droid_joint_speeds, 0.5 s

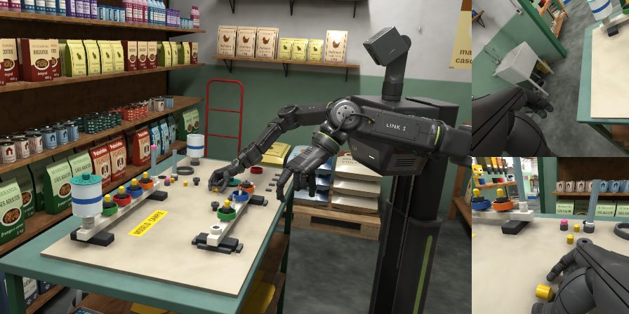R joints 65 62 -96 101 12 -34 135, 586 -264 26, 38 54 -75, 81 -58 0, 20, tips 13 17 104, 13 62 105, 6 37 62, -8 34 56, -17 33 50. L joints 125 76 -114 104 77 -69 41, 529 409 265, 0 0 -100, -98 -21 0, 69, tips 13 2 105, 20 -80 105, 5 -80 105, -8 -33 55, -18 -33 50. Torso joints 751. Base. Camera 874 1226 598, -23 -93 -28, -97 22 5

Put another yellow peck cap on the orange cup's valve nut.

[-0.01, -0.01, 0.01, 0.00, -0.01, -0.02, 0.01, 0.85, 0.000, 0.011, 0.000, 0.000, -0.010, 0.000, 0.000, 0.000, 0.000, 0.000, 0.000, 0.000, 0.000, 0.000, 0.000, 0.00, 0.00, 0.00, 0.00, 0.00, 0.00, 0.00, 0.14, 0.000, 0.000, 0.000, 0.000, 0.000, 0.000, 0.000, 0.000, 0.000, 0.000, 0.000, 0.000, 0.000, 0.000, 0.000, 0.000, 0.000, 0.000, 0.000]
